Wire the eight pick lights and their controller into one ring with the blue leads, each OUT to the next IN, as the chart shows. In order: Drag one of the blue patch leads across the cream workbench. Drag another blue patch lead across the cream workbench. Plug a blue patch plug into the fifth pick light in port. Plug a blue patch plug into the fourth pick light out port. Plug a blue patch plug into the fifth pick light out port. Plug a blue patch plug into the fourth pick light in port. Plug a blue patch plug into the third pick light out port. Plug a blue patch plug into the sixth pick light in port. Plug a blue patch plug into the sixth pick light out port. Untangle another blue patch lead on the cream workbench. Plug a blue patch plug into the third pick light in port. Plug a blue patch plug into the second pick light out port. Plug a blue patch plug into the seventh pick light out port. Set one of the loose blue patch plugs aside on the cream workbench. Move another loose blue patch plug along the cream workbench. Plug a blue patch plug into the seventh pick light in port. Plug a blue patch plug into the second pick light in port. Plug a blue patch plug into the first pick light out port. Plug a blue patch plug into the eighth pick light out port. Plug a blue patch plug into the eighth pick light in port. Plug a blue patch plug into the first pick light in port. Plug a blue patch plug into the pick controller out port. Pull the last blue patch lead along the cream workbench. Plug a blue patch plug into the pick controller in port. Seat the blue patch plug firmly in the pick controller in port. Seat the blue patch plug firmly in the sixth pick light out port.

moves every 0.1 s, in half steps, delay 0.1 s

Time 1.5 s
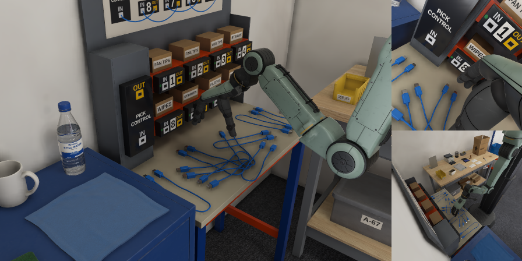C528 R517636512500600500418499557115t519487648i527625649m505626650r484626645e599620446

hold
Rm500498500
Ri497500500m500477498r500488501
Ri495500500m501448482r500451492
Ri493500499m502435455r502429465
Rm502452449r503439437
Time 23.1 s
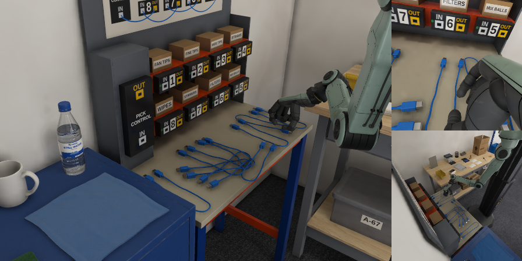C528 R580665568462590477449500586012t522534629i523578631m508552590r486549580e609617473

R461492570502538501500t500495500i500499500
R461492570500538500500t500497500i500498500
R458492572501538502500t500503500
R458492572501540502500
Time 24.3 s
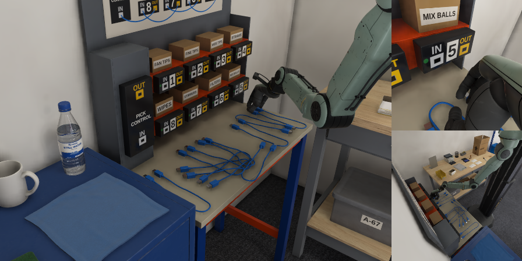C528 R558667607453588506514501599007t523537628i524575630m508552590r487549580e598610489

hold
R484514512501494498500
R473526526499488498500
R471532530499488498500
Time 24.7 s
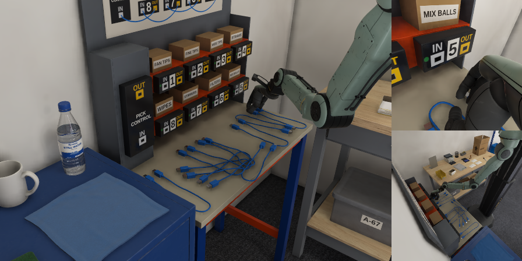C528 R556670609454589505511500599007t522537628i524575630m508552590r487549580e597608493

R477536523501490498500
R487534511
R497526503
R500526494
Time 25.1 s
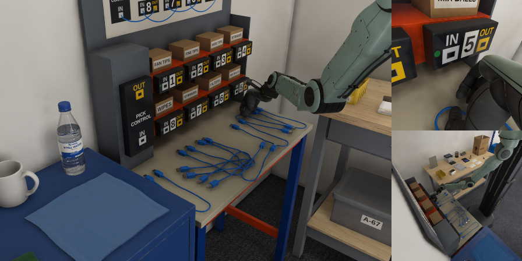C528 R552675614455589503506499600007t522537628i524575630m508552590r486548579e595603500

hold
hold
hold
hold
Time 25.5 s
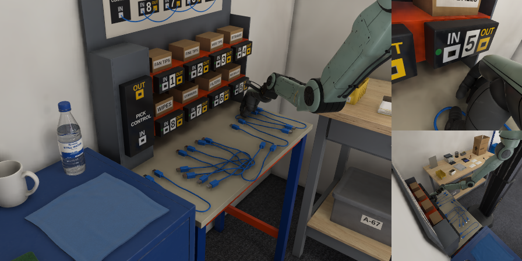C528 R552676614457590505506497600007t522537628i524575630m508552590r486548579e595604500

hold
hold
Rt500501500
Rt500504500i500496500
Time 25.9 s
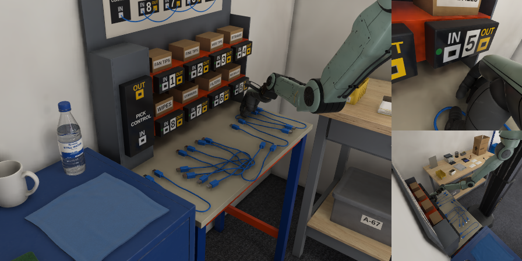C528 R552676614457590505506497600007t522537628i524575630m508552590r486548579e595604500

Rt500505500
Ri501496500
Ri501495500
Rt500502500
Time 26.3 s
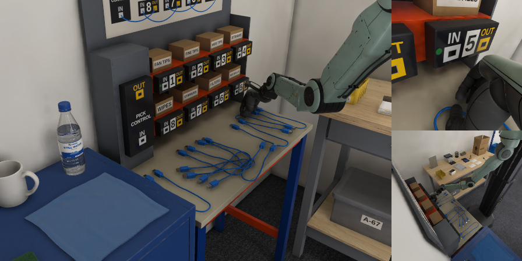C528 R552676614457590505506497600001t523542628i524571630m508552590r486548579e595604500

Rt500502500i500496500
Rt500503500i500495500
Rt500504500
Rt500504500i501496500
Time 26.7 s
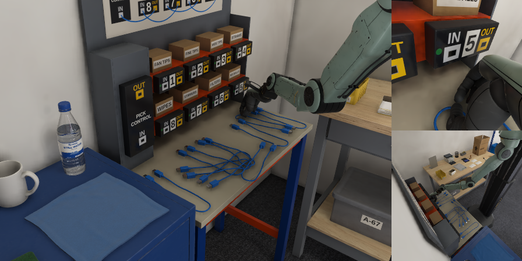C528 R552676614457590505506497600000t523544629i525566631m508552590r486548579e595604500

Rt499504500
Rt500504500i500498500
Rt500502498i500497498m500500499r500501500
Rt500502498i500496498m500499496r500500496
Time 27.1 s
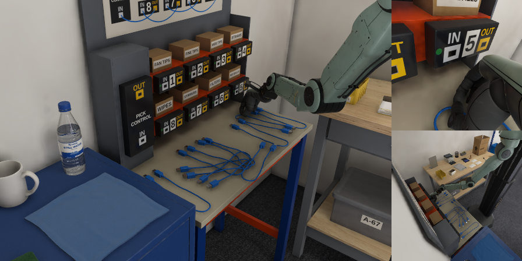C528 R552676614457590505506497600000t522548629i525564631m508552590r486548579e595604500

Rt500501499
Rm500500496r500500497
R498520491m500500497r500501498
R502504486495496505500m500500497r500501498
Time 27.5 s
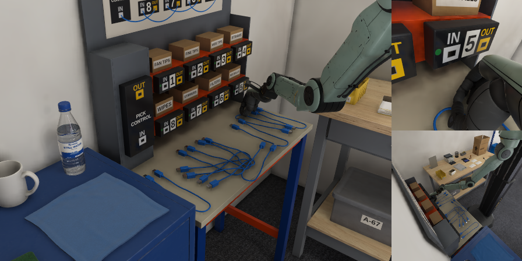C528 R552676614457590505506497600000t522547629i525562630m508552585r486548575e595603500

R508482479495494505500m500501497r501501498
R516452479497492505500i500499499
R520428480498488501500
R520420478498484499500
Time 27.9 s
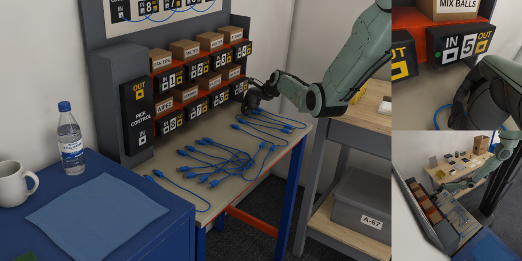C528 R554669610456590501501499600000t522547629i525563630m508553582r487549573e598607495

R522418481498482499500
R522418481498480499500
R519416482498482499500
R519414484498484499500
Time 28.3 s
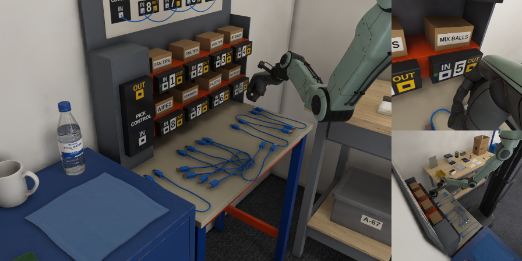C528 R559651606457590495488500599000t522547629i525563630m508553582r487549573e601608494

R519414484500484500500
R520414487498484499500
R518416486498484499500
R514416487498484499500
